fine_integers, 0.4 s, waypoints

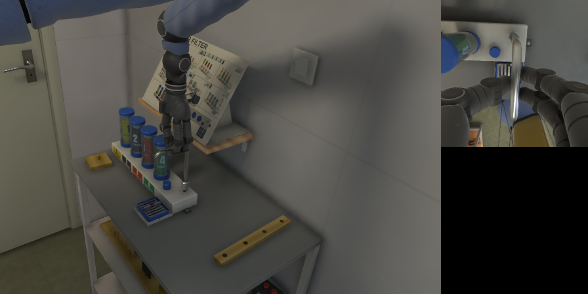R 740 -258 231, -4 -1 -100, -51 -86 3, 5, tips 0 -14 176, 15 14 178, -15 15 178. Base. Camera -124 -708 814, 81 28 -51, 37 -92 8
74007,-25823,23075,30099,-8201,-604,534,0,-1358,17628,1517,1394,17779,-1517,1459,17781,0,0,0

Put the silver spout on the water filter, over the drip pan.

73919,-25839,22647,30099,-8204,-591,0,0,-529,17309,1517,619,17485,-1517,749,17524,-5,0,1
